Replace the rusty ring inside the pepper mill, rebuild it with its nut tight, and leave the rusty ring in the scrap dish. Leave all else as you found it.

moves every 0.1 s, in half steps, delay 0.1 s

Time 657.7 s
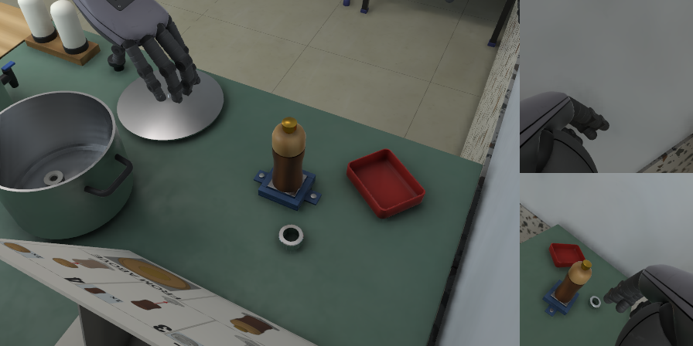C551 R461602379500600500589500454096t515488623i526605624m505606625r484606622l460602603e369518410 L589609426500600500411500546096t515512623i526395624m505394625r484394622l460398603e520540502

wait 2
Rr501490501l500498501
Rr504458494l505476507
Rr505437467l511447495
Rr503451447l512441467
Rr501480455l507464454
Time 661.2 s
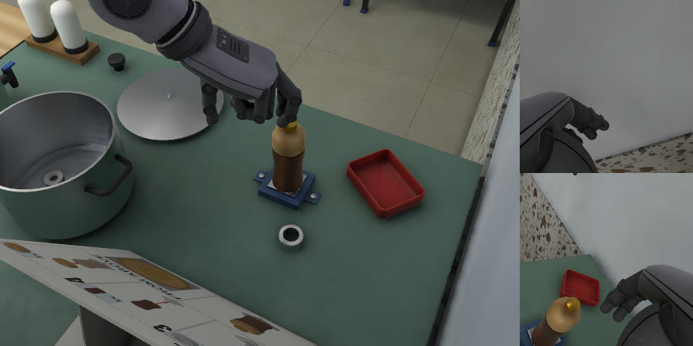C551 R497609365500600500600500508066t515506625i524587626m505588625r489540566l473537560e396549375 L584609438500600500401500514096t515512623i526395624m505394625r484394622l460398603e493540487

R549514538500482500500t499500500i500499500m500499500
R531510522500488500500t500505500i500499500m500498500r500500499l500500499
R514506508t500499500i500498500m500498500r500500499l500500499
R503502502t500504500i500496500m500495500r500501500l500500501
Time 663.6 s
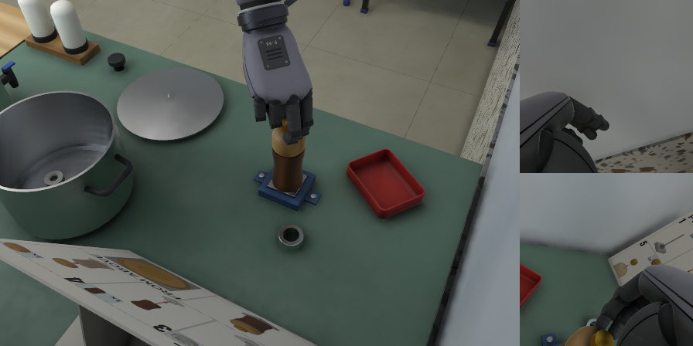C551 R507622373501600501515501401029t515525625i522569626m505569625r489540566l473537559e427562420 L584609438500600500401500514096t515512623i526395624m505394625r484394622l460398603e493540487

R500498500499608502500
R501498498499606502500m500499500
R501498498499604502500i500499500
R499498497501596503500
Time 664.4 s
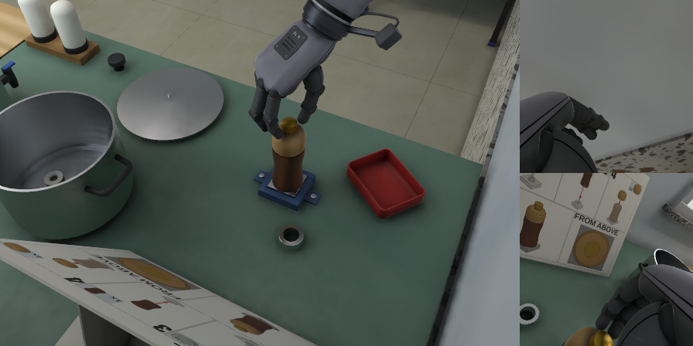C551 R507622373501600500411500454029t515524624i522568626m505568625r489540566l473537560e454559411 L584609438500600500401500514096t515512623i526395624m505394625r484394622l460398603e493540487

hold
R501500498t500501500i500497500m500498500
R501500498t500504500i499494500m500495500
R501500498m500495500
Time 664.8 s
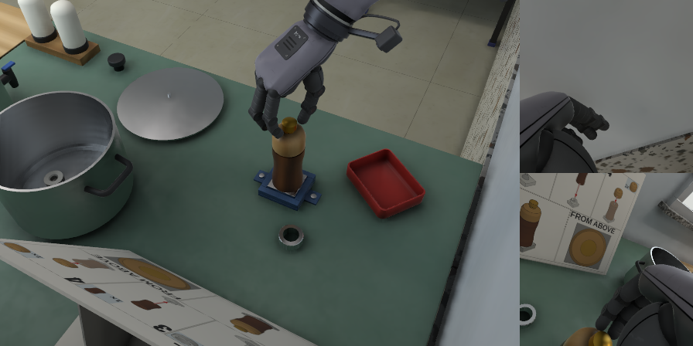C551 R507622373500600500411500454025t515526624i522566626m505566625r489540566l473537560e455559411 L584609438500600500401500514096t515512623i526395624m505394625r484394622l460398603e493540487

R501500498t500504500i499494500m500495500
R499502497t500504500i499494500m500495500
Ri500498500m500495500
R501500498t500499500m500495500
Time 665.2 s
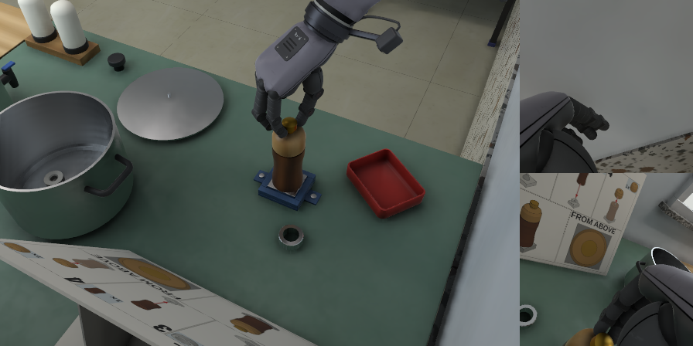C551 R507622372500600500411500454017t515529625i522561626m505560626r489540566l473537560e455559410 L584609438500600500401500514096t515512623i526395624m505394625r484394622l460398603e493540487

Ri500500499
Rt501511497i499491497m500496497r500500499l500500499
R500500500500498500500t502521494i499487497m500493496r500500497l500500497
R500500500500486500500t502519494i499489497
R500500500500474500500t502521493i499488496m500492496r500500497l500500497
R500500500500458500500r500500497l500500498
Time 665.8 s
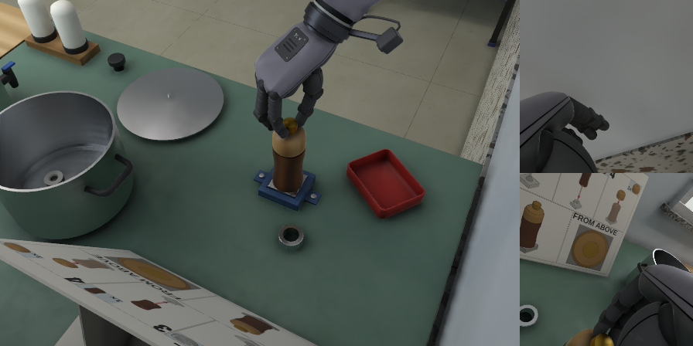C551 R507622372500600500415500448014t515530624i522559626m505558625r489540563l473537557e453559412 L584609438500600500401500514096t515512623i526395624m505394625r484394622l460398603e493540487

R502500501500446500500i499487495l500500498
R502500501500438500500t503522492m500491496r500500497l500500498
R502500501500438500500t503525491i499485494m500490495l500501498
R500500500500458500500t503527490i499484494m500489495r500501497l500501498
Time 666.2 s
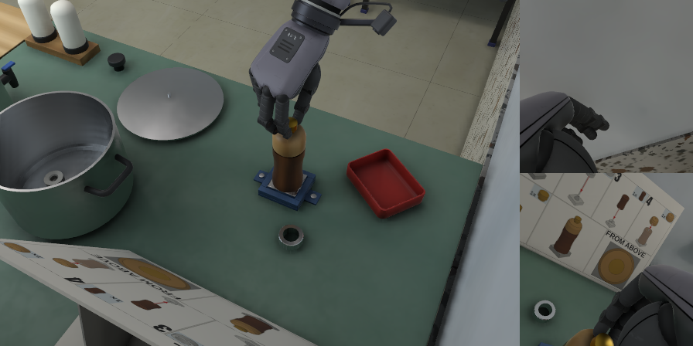C551 R507622372499600500441500419013t515531624i522559626m505558625r489540560l473538554e444561417 L584609438500600500401500514096t515512623i526395624m505394625r484394622l460398603e493540487

Rl500501498
Rt503528489r500501498
R500500500501500498500r500501499l500501499
hold
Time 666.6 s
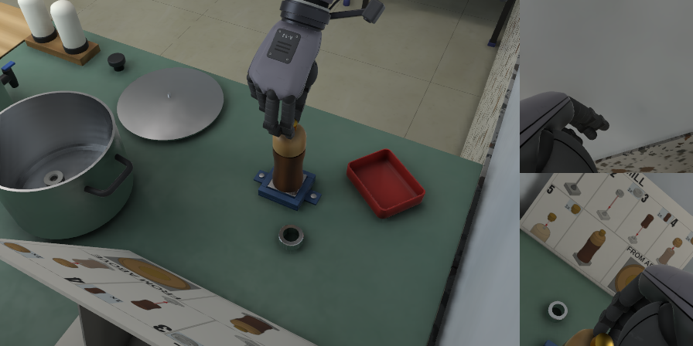C551 R507622372499600500452499412013t515531624i522559626m505557625r488541557l473539552e442561417 L584609438500600500401500514096t515512623i526395624m505394625r484394622l460398603e493540487

Rt504527489i499483493m500489494r500501499l500501499
R500500500500494500500t503526490i499484494m500490495r500501499
R500500500500468500500t503523492i499486495m500491496
R500500500500436500500t503521493m500492496
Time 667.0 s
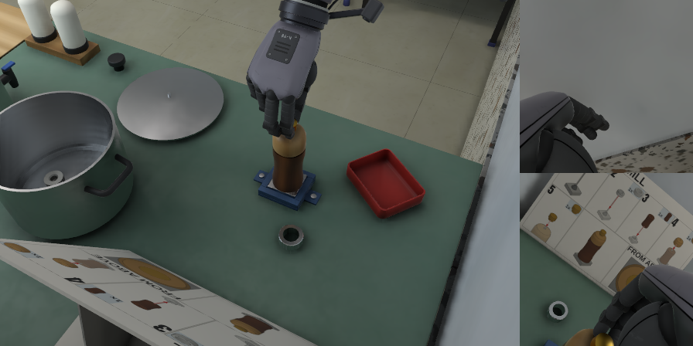C551 R507622372500600500456500410013t515531624i522559626m505557625r488543556l472540551e440562418 L584609438500600500401500514096t515512623i526395624m505394625r484394622l460398603e493540487

R499500502500412500500t503520493i499487495m500493496
R499500502501398498500t502519494m500493497
R498500499501392498500t502518494i499488496
R498500499501390498500m500494497
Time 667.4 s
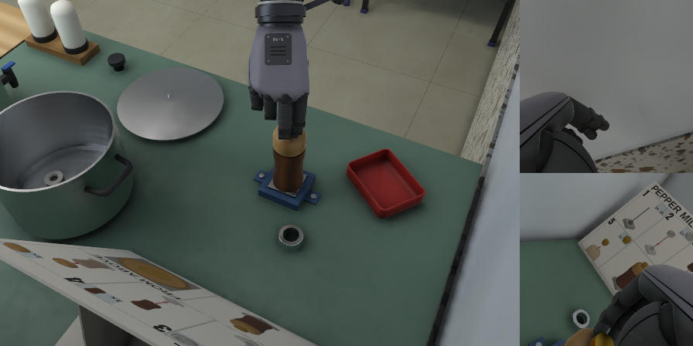C551 R507622372499600500520500402013t515531624i522560626m505558625r488543556l472540551e422562418 L584609438500600500401500514096t515512623i526395624m505394625r484394622l460398603e493540487

R498500499501390498500
R498500499501388498500
R498500499501390498500t501517495
R498500499500390500500
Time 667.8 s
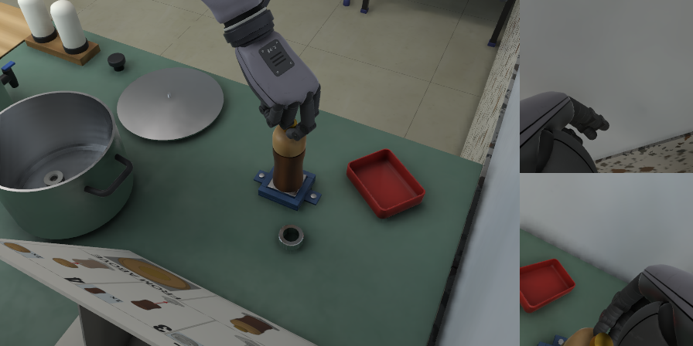C551 R508622372500600500585500447013t516531624i522560626m505557625r488543556l472540551e409561406 L584609438500600500401500514096t515512623i526395624m505394625r484394622l460398603e493540487

R498500499500390500500m500495498
R498500499502388501500
R498500499503390502500
R498500499503390502500
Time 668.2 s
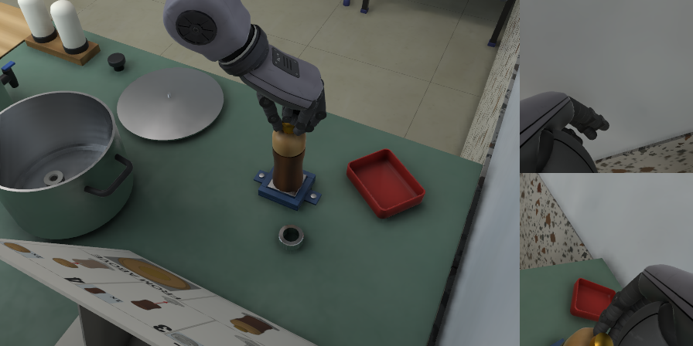C551 R508622372500600498597501523013t516530624i522560626m505558625r488543556l472540551e409557383 L584609438500600500401500514096t515512623i526395624m505394625r484394622l460398603e493540487

R499500497503388499500
R498500496502388501500
R498500496502390501500
R499500497503390502500
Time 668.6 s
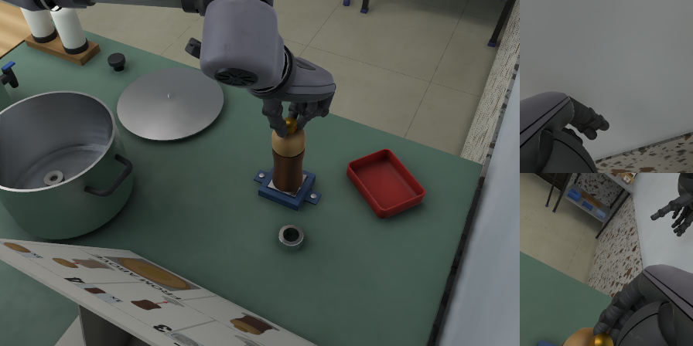C551 R507622372501600499550501587013t516530624i522560626m505558625r488543556l472540551e425555372 L584609438500600500401500514096t515512623i526395624m505394625r484394622l460398603e493540487

R499500497501388503500
R501500498499390502500
R501500498501402503500
R501500498500420504500t500516495
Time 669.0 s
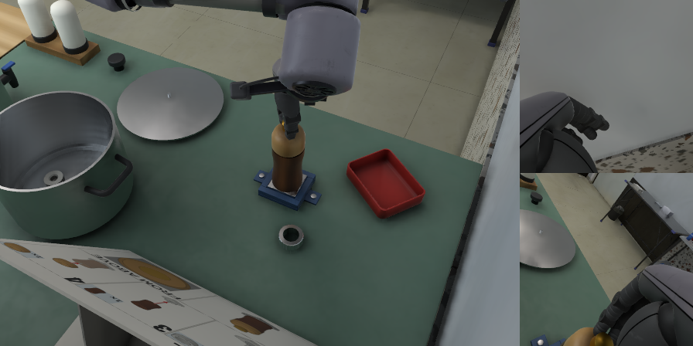C551 R507622372502600500474500596013t515531624i522560626m505558625r488543556l472540551e447556379 L584609438500600500401500514096t515512623i526395624m505394625r484394622l460398603e493540487

R501500498498450503500
hold
hold
hold
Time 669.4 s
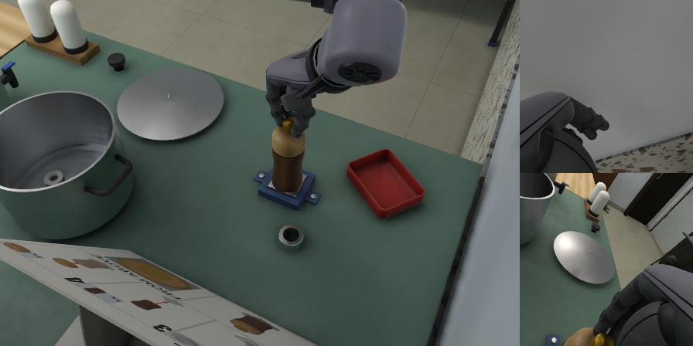C551 R507622372500600501447500585013t514531624i522560626m505558625r488543556l472540551e453556383 L584609438500600500401500514096t515512623i526395624m505394625r484394622l460398603e493540487

Rt501512496i499491496m500496498
R501500498500504500500t500504499i500497499m500499499
R501500498500530500500t500499500i500501500m500501500
R499500497498560499500
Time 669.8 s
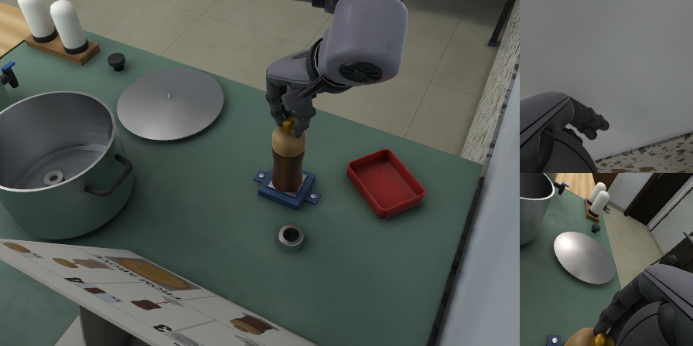C551 R508622372500600500450500587015t514530624i522560626m505559625r488543556l472540551e451556382 L584609438500600500401500514096t515512623i526395624m505394625r484394622l460398603e493540487

R497502498500584500500i500501500
R497502501500600500500t501500500i500501500m500500499
R498500499500608500500t501497500i500504500m500502499
R498502499501606498500t500495500i501509500m500506499r500499503l500499502
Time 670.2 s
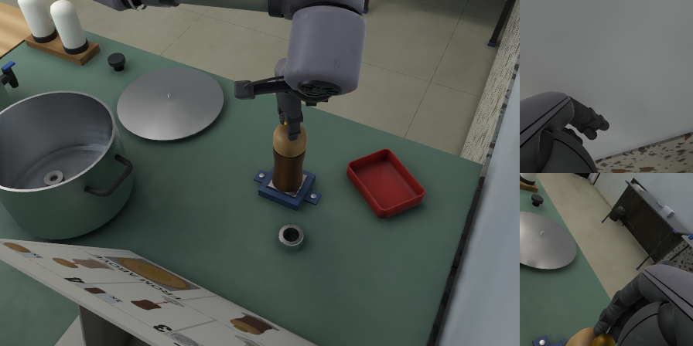C551 R507622372499600499511501599018t514529624i522561626m505562626r488543556l472540551e432555373 L584609438500600500401500514096t515512623i526395624m505394625r484394622l460398603e493540487

R500502500501604498500t500496500i501510500m500506500r500498506l501498505
R499500502501606498500t500499500i500505500m500504500r500497507l501498506
R499500502499608497500t500502500i500499500r500499506l500499505
R499500502499606497500m500499500r500500504l500500504
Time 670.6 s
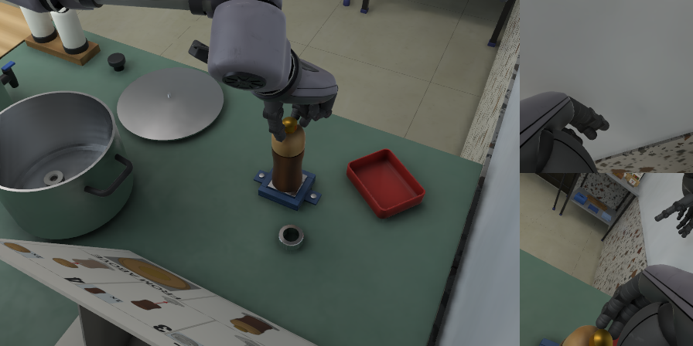C551 R507622372498600500577501564029t515525624i523570626m505568625r489540562l473538556e413555376 L584609438500600500401500514096t515512623i526395624m505394625r484394622l460398603e493540487

R499500502499606497500
R499500502499608497500r500500502
R499500502498606499500r500500501
R501500503497604501500
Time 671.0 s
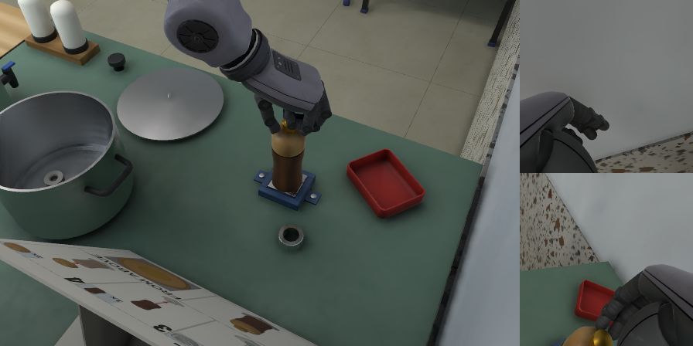C551 R507622372499600501600501492026t514527624i522568625m505567625r489540566l473538559e407559396 L584609438500600500401500514096t515512623i526395624m505394625r484394622l460398603e493540487

R502500501496606500500
R502500501496608500500
R501500503497608501500
R502500501497606501500
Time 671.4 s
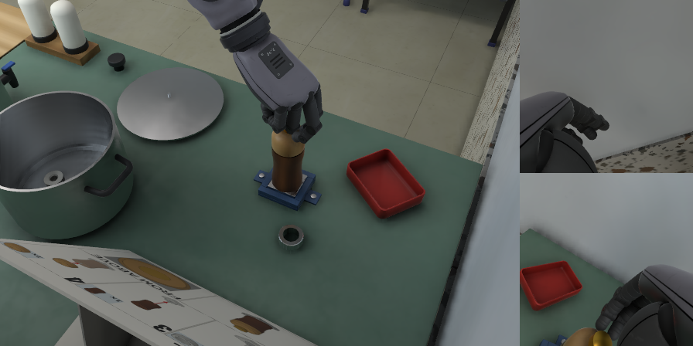C551 R507622372500600501566501425026t514527624i522567625m505567625r489540566l473538559e415562415 L584609438500600500401500514096t515512623i526395624m505394625r484394622l460398603e493540487

R502500501497606501500
R500500500497606501500
R500500500499606502500
R500498500499608502500
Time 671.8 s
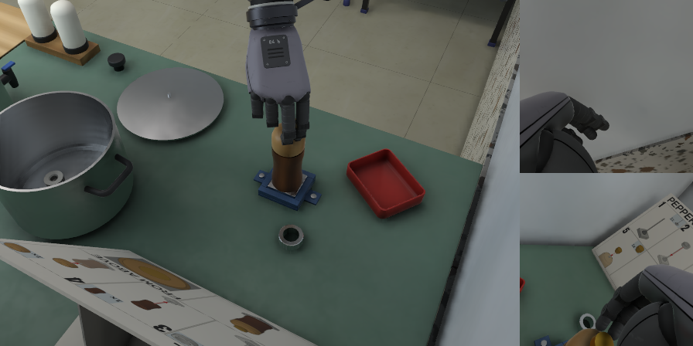C551 R507622372501600501496501400026t514527624i522567625m505567625r489540566l473538559e432562419 L584609438500600500401500514096t515512623i526395624m505394625r484394622l460398603e493540487

R502498501499608502500
R500498500501606503500
R500498500501592503500
R501498498500578504500
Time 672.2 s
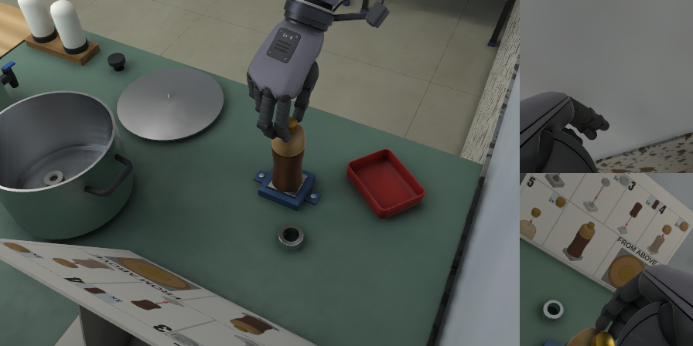C551 R507622372502600500428501431026t514527624i522567625m505567625r489540566l473538559e450560413 L584609438500600500401500514096t515512623i526395624m505394625r484394622l460398603e493540487

R500500500501548503500
hold
R497500501
hold
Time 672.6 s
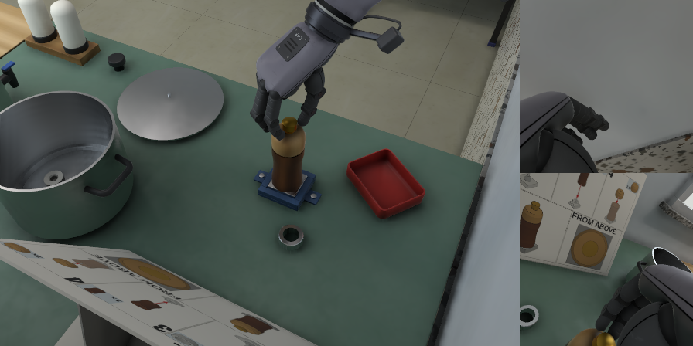C551 R507622372501600500411500454026t514527624i522567625m505567625r489540566l473538559e455559410 L584609438500600500401500514096t515512623i526395624m505394625r484394622l460398603e493540487

Rt501502500i500498500m500499500
Rt501505500i499495500m500495500
R499500502i499494500
Rt500504500i499494500m500495500
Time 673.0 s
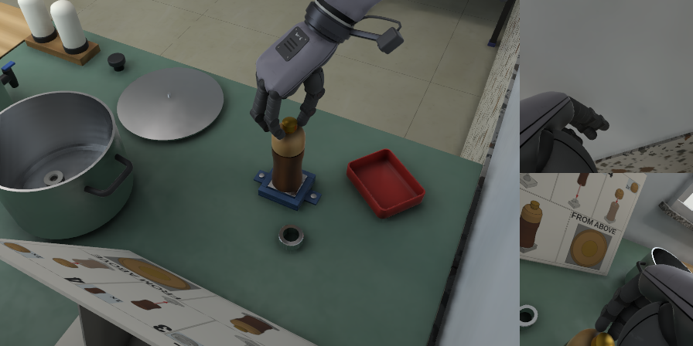C551 R507622372500600500411500454020t515529624i522564626m505564625r489540566l473538559e455559410 L584609438500600500401500514096t515512623i526395624m505394625r484394622l460398603e493540487

Rt500499500i499494500m500495500
Ri500499500m500495500
R499500502502500501500t500502500i500497499m500499500
Rt501511498i500495499m500499499r500500499l500500499
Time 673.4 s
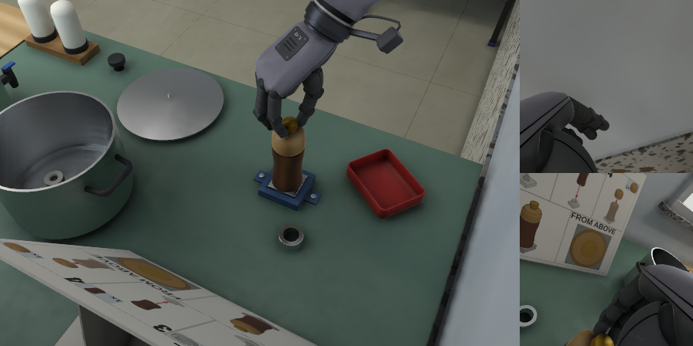C551 R507622372500600500411500454017t515528625i522561626m505559626r489540566l473538559e455559410 L584609438500600500401500514096t515512623i526395624m505394625r484394622l460398603e493540487

R502500501500496500500t501516496i499493498m500497498r500500497l500500497
R500500500500470500500i499492498m500495498
R499500502500440500500t501514496i499490497m500494498r500500497l500500498
R499500502500416500500i499489496m500493497r500500497l500500498
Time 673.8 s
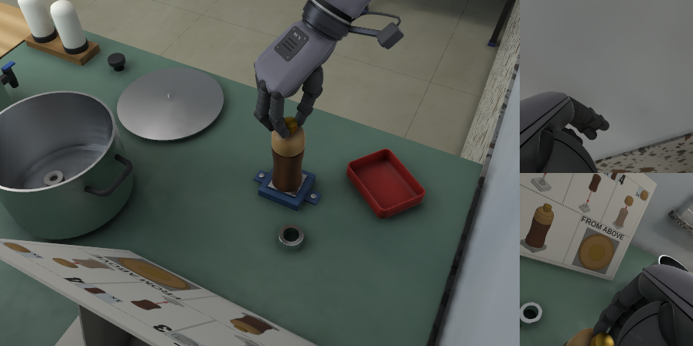C551 R507622372500600501424500436014t515531625i522561626m505559625r489540563l473538556e451560413 L584609438500600500401500514096t515512623i526395624m505394625r484394622l460398603e493540487

R500500500500402500500t501516495i499489496m500493497l500500498
R498500499498394499500t502518494i499488496m500492496r500500497l500500498
R497500501499394497500t502519494l500501498
R497500501499392497500m500493497r500501497l500501498
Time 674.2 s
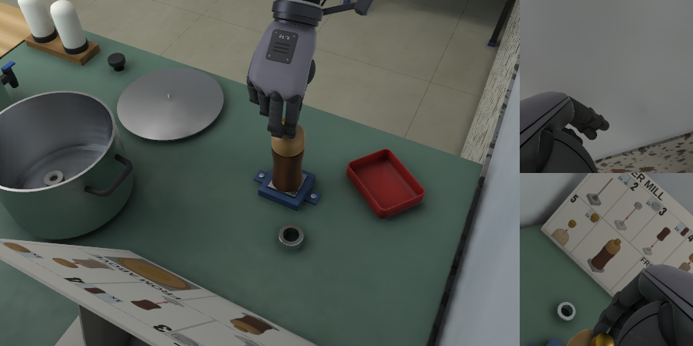C551 R507622372499600501486500401013t516532624i522560626m505559625r489540559l473538554e433562419 L584609438500600500401500514096t515512623i526395624m505394625r484394622l460398603e493540487

R498500499498392499500t501518494l500501498
R498500499498394499500
R498500499501394498500r500501499l500501499
R498498499501396498500
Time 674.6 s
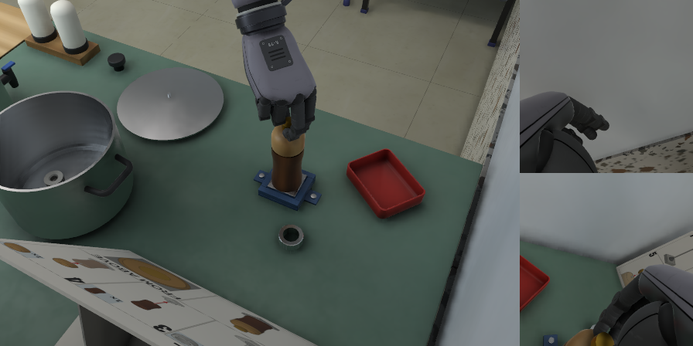C551 R507622372499600500559500419013t516532624i522560626m505559625r488541557l472539552e416562415 L584609438500600500401500514096t515512623i526395624m505394625r484394622l460398603e493540487

R498498499501394498500
R498500499501394498500r500501499l500501499
R498500499501394498500
R498498499501394498500
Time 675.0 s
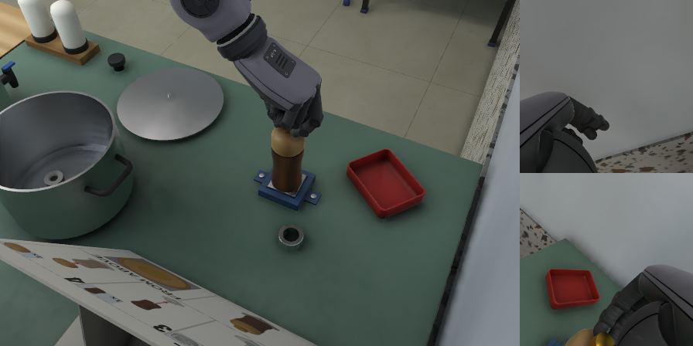C551 R507622372500600499599500484013t516532624i522560626m505559625r488543556l472540551e407559398 L584609438500600500401500514096t515512623i526395624m505394625r484394622l460398603e493540487

R498498499503394499500
R501498498502394501500
R501498498502392501500
R501500498503392499500
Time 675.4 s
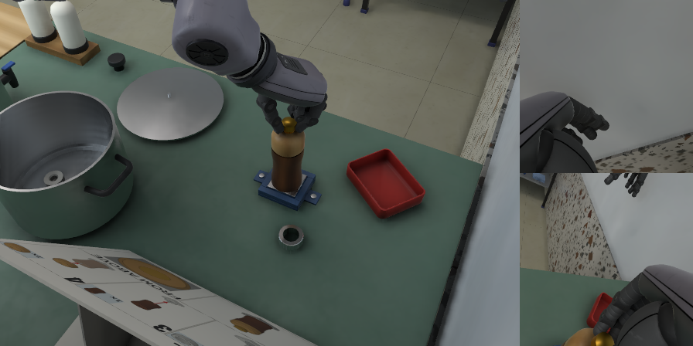C551 R507622373500600498583501556013t516532624i522560626m505559625r488543556l472541551e413556377 L584609438500600500401500514096t515512623i526395624m505394625r484394622l460398603e493540487

R499498497503392499500
R499498497502394501500
R501500498502394501500
R501498498501392503500
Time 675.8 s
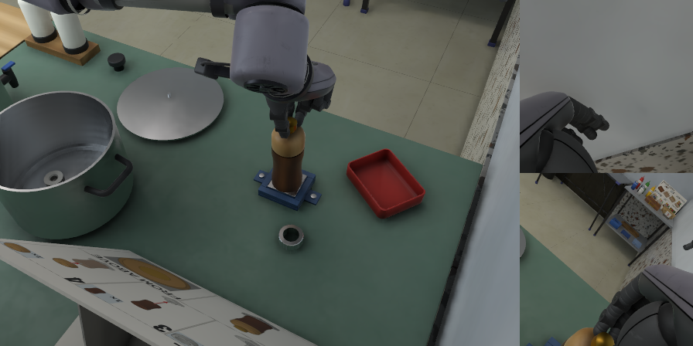C551 R507622372501600499519500598013t516532624i522560626m505559625r488543556l472541551e431555373 L584609438500600500401500514096t515512623i526395624m505394625r484394622l460398603e493540487

R500498500501396503500
R502498501501404503500
R503498499501422503500
R502498501499454502500
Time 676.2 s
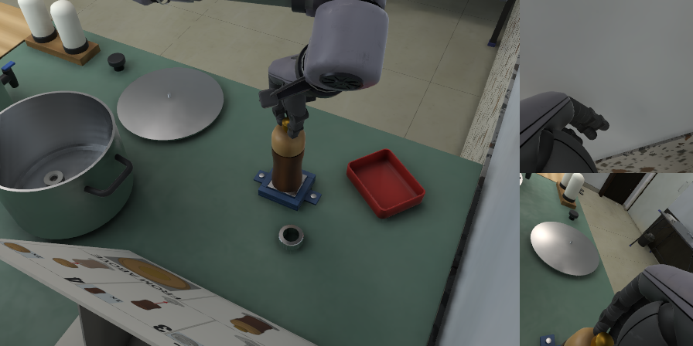C551 R507622372501600501454500589013t516532624i522560626m505559625r488543556l472541551e450556382 L584609438500600500401500514096t515512623i526395624m505394625r484394622l460398603e493540487

R502498501499482502500t500518494
R498498499499496502500
hold
Rt500513496i499491497m500494497
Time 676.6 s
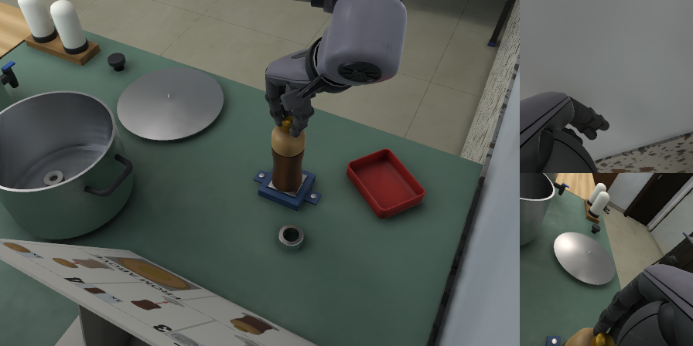C551 R507621372500600501446499584013t515532624i522560626m505559625r488543556l472541551e452556383 L584609438500600500401500514096t515512623i526395624m505394625r484394622l460398603e493540487

Rt500505499i500497499m500498499
R501500498500504500500t501500500i500501500m500501500
R501500498498530499500t501500500
R500500500498560499500t500499500m500501500
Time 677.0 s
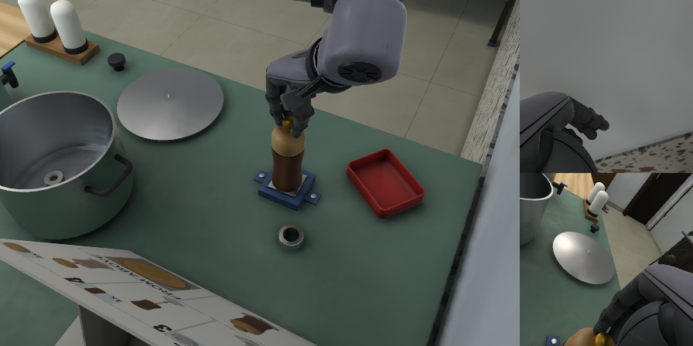C551 R508621372500600500454500589016t515530625i522562626m505561625r488543556l472541551e451556382 L584609438500600500401500514096t515512623i526395624m505394625r484394622l460398603e493540487

R498500499500586500500i500500499
R498500499500600500500t500497500i500502500m500503500
R498500499501608498500t500495499i501507499m500506499r500499503l500499502
R497500501501606498500t500496499i501507499m500506499r500499505l501498505
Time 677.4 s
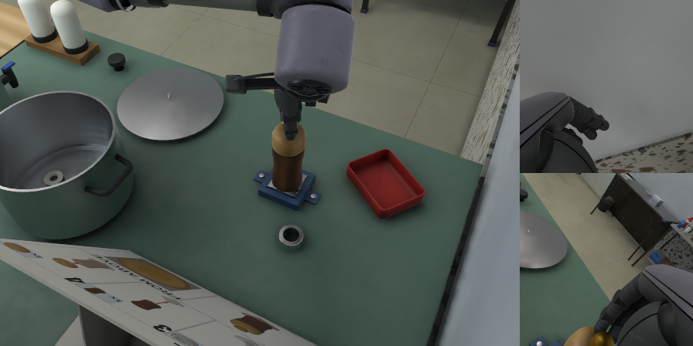C551 R507621372500600499520501598023t515527625i522565626m505564625r488543556l472540551e432556373 L584609438500600500401500514096t515512623i526395624m505394625r484394622l460398603e493540487

R497500501501606498500t500499500i500504499m500504500r500499505l501497505
R499500502501606498500t500501500i500499500m500501500r500499505l500498505
R500500500502604497500r500499505l500500504
R500502500499606497500t500501500m500499500r500499504l500500503
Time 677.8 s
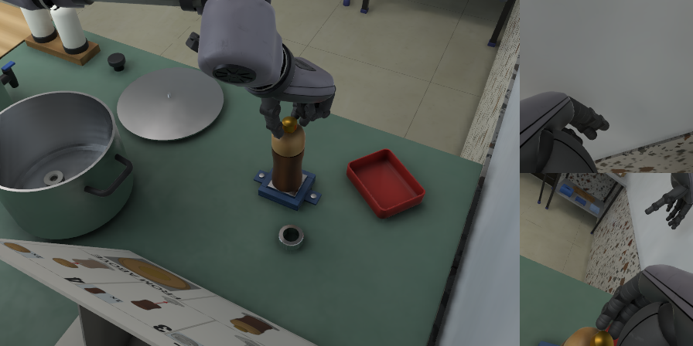C551 R507621372499600500582501557027t515526624i522568625m505568625r489541564l473537558e413555376 L584609438500600500401500514096t515512623i526395624m505394625r484394622l460398603e493540487

R499502502498608499500
R501500503498604499500
R500500500497608498500
R499500502497606498500
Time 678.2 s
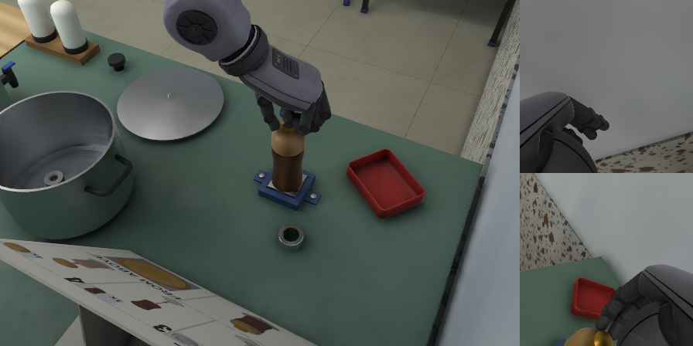C551 R507621372499600501598501483025t515527624i522567625m505567625r489540566l473537559e407559397 L584609438500600500401500514096t515512623i526395624m505394625r484394622l460398603e493540487

R501500503498606499500
R502500501497604501500
R500500500496604502500
R502500501497606501500
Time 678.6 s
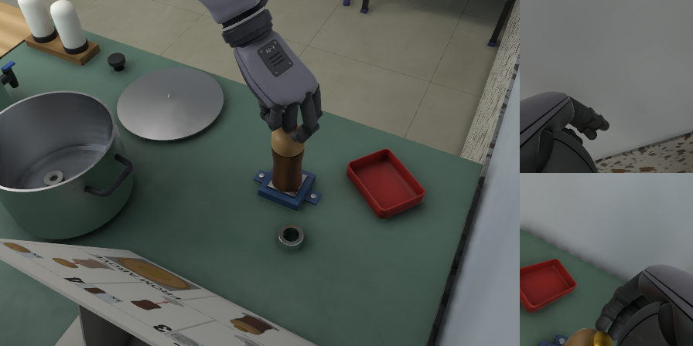C551 R507621372500600501559501419025t515527624i522567625m505567625r489540566l473537559e415562415 L584609438500600500401500514096t515512623i526395624m505394625r484394622l460398603e493540487

R502500501497608501500
R500500500496606502500
R500500500498606503500
R500500500499606502500
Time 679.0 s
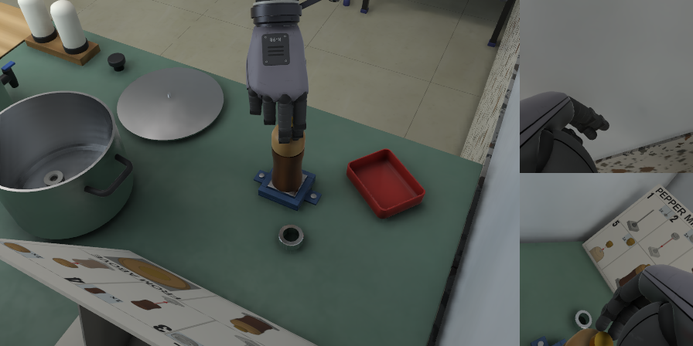C551 R507622372501600501485501401025t515527624i522567625m505567625r489540566l473537559e433562419 L584609438500600500401500514096t515512623i526395624m505394625r484394622l460398603e493540487

R500498500499606502500
R500498500501606503500
R500498500501594503500
R500498500500576504500
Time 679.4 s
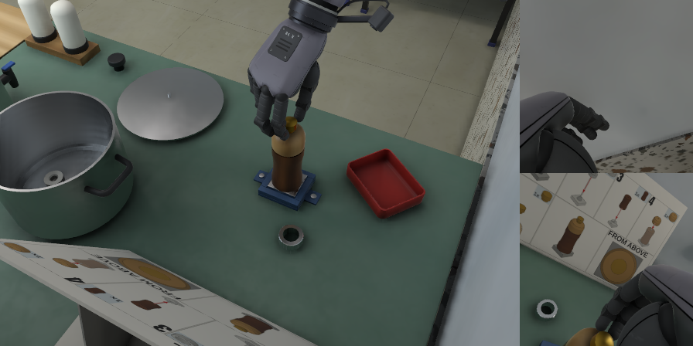C551 R507621372501600500423501436025t515527624i522567625m505567625r489540566l473537559e450560414 L584609438500600500401500514096t515512623i526395624m505394625r484394622l460398603e493540487

R498500499500548504500
hold
hold
hold
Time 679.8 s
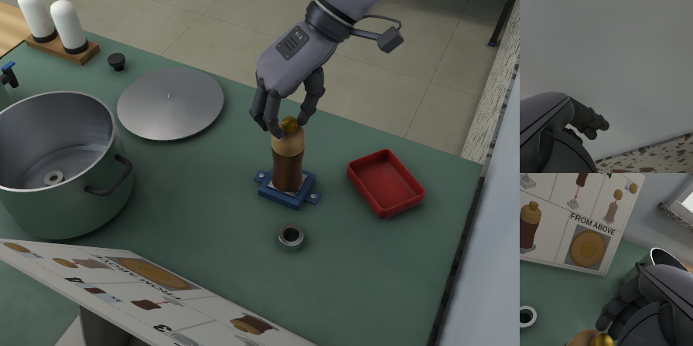C551 R507621372500600500411499454025t515527624i522567625m505567625r489540566l473537559e455559410 L584609438500600500401500514096t515512623i526395624m505394625r484394622l460398603e493540487

Rt500501500i500499500m500499500
Rt500504500i500496500m500496500
Rt500504500i500496500m500496500
R502500501501500498500t500504500i500495500m500496500
Rt500499500i500495500m500496500
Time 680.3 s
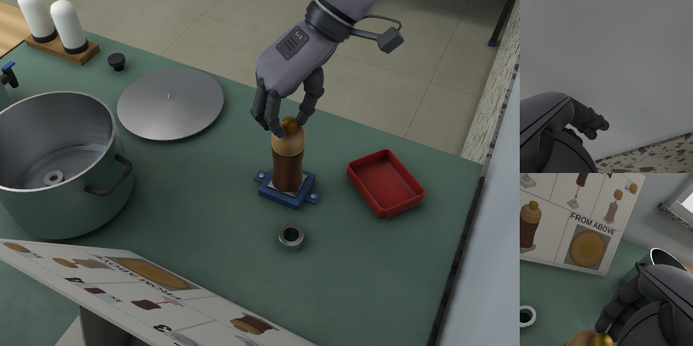C551 R507621372500600500411500454019t515529624i522563625m505563625r489540566l473537559e455559410 L584609438500600500401500514096t515512623i526395624m505394625r484394622l460398603e493540487

Ri500499500m500496500
Ri500501500m500495500
R499500502500496500500t500502500i500498500m500500499
R500500500500470500500t501508499i500495499m500498499r500500499l500500499
